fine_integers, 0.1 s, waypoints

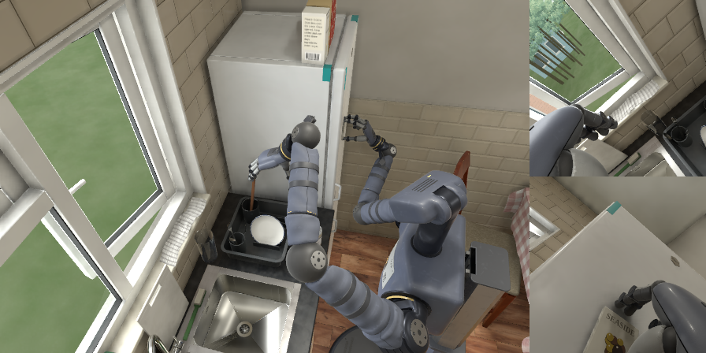R 395 -598 382, 99 11 2, -2 0 100, 89, tips 15 -6 124, 24 99 126, 6 98 125, -10 40 66, -22 39 60. L 506 -46 587, 0 0 -100, -100 0 0, 96, tips 15 12 123, 21 -106 124, 4 -106 125, -13 -107 122, -28 -104 102. Camera 191 670 1375, 31 -64 -71, -93 -37 -7
39493,-59836,38220,11446,12734,12977,8936,1500,-559,12439,2358,9921,12553,616,9832,12506,-1008,4032,6615,-2153,3910,5984,50582,-4624,58715,-22221,22203,-4,9600,1501,1196,12309,2112,-10564,12424,398,-10618,12530,-1257,-10691,12154,-2817,-10436,10223

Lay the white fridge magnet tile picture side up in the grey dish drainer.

39888,-59846,38176,11503,12830,12918,7865,1502,64,12471,2351,9310,12561,615,9206,12545,-1014,4041,6486,-2077,3888,5949,50701,-4566,58673,-22234,22202,5,9600,1501,1196,12309,2112,-10564,12424,398,-10618,12530,-1257,-10691,12154,-2817,-10436,10223
